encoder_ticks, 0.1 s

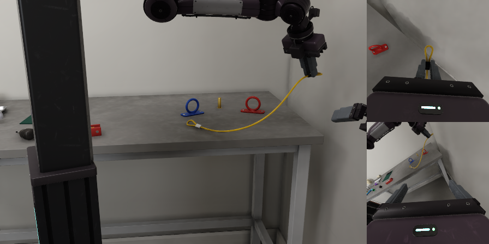R joints -1 70 -42 84 -27 52 -136, 377 -282 192, 28 90 -34, 82 -40 -40, 110. L joints 27 20 -33 78 -25 -69 -107, 627 177 192, 46 15 -88, 31 -95 0, 12. Torso joints 945. Base. Camera -165 -763 421, 36 88 -31, 92 -38 -1
2039,2844,1569,3005,1746,2641,504,110,2354,2270,1673,2930,1765,1262,833,12,945,0,0,2048

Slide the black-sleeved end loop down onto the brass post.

2038,2844,1570,3006,1747,2640,504,110,2302,2333,1703,2969,1755,1300,848,0,945,0,0,2048
